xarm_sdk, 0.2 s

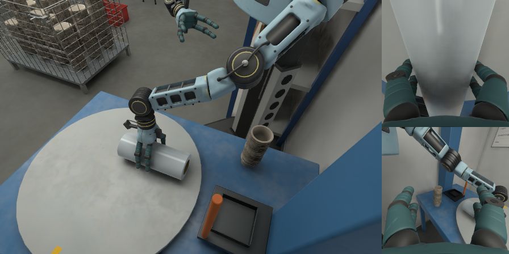R 288 -23 334, -7 100 -7, 99 8 11, 112, tips 19 -66 131, 19 66 131, -19 66 131, -19 -66 131. L 564 225 48, 5 22 -97, -68 -70 -20, 100, tips 19 52 131, 19 -65 131, -19 -65 132, -19 53 131. Camera 594 633 694, -25 -57 -78, -93 38 2
right.set_servo_cartesian([288.1, -22.5, 334.4, 121.9, -82.5, 152.4])
right.set_gripper_position(850)
right.move_thumb(18.6, -65.8, 131.2)
right.move_index(18.6, 65.7, 131.2)
right.move_middle(-18.6, 65.7, 131.2)
right.move_ring(-18.6, -65.7, 131.2)
left.set_servo_cartesian([563.7, 225.2, 48.2, -168.5, 6.8, -42.7])
left.set_gripper_position(764)
left.move_thumb(18.7, 51.9, 130.8)
left.move_index(18.6, -64.7, 131.2)
left.move_middle(-18.6, -64.7, 131.8)
left.move_ring(-18.6, 52.5, 130.6)

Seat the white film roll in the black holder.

right.set_servo_cartesian([288.0, -22.5, 334.4, 122.0, -82.4, 152.2])
left.set_servo_cartesian([565.5, 227.1, 48.3, -168.4, 6.6, -42.7])
left.set_gripper_position(577)
left.move_thumb(18.7, 26.9, 130.8)
left.move_index(18.6, -20.7, 134.2)
left.move_middle(-18.6, -20.7, 134.8)
left.move_ring(-18.6, 12.5, 128.6)
